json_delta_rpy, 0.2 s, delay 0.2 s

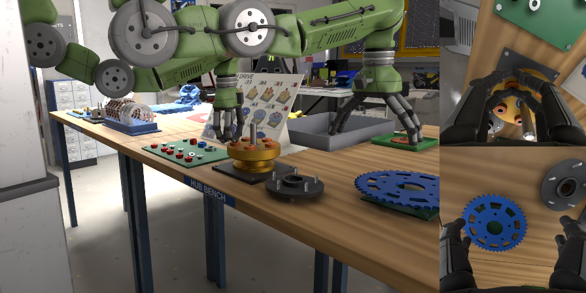R 501 -411 1004, 0 -1 -100, 0 100 -1, 126, tips 18 -85 140, 18 85 140, -18 85 140, -18 -85 140. L 479 -10 948, 2 -2 -100, 97 23 2, 0, tips 19 6 146, 18 -7 146, -18 -6 143, -18 5 142. Base. Camera -272 -695 1183, 70 67 -25, 69 -72 -3

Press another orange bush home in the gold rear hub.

{"right": {"position": {"x": 2.0, "y": -0.6, "z": -1.3}}, "left": {"position": {"x": 1.7, "y": -3.4, "z": 31.2}, "rotation": {"roll": -0.2, "pitch": 0.2, "yaw": -1.0}, "middle": {"middle_x": 0.0, "middle_y": -1.0, "middle_z": 0.0}, "ring": {"ring_x": 0.0, "ring_y": 1.1, "ring_z": 0.2}}}
